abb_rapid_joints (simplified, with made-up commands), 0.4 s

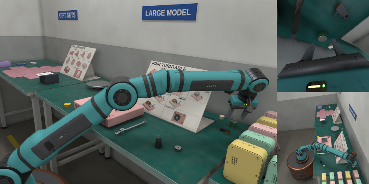R joints -4 47 41 24 89 -85, 1079 162 57, 0 41 -91, -100 2 0, 58. Base. Camera 579 -756 460, 2 95 -30, 100 -1 3
MoveAbsJ [-3.9,47.5,41.0,24.2,89.2,-85.0], v10, fine, tool0;
g_MoveTo 58.3;
Set_base [0.0,0.0,0.0];

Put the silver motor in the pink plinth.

MoveAbsJ [-4.1,47.0,45.1,23.8,85.8,-86.3], v80, fine, tool0;
Set_base [0.1,0.0,0.0];
